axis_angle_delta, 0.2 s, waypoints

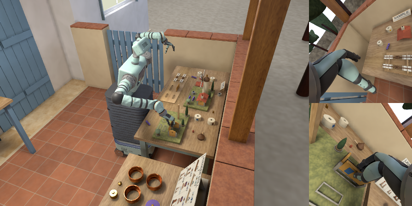R 509 -421 90, 2 1 -100, 100 -10 2, 2, tips 13 31 104, 21 45 106, 6 46 105. L 290 432 302, 0 0 -100, -71 -71 0, 81, tips 13 10 103, 18 -89 104, 3 -90 105. Base. Camera 797 -1606 1231, -26 75 -60, 95 30 -4

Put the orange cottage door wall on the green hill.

right position: 0.0 -0.1 -1.1; gripper: 0.0; thumb: 0.3 1.6 -0.6; index: -0.2 -0.8 -0.3; middle: 0.0 -0.6 -0.3
left position: 0.0 0.0 0.0; rotation: -1.00 0.05 0.05 0.1
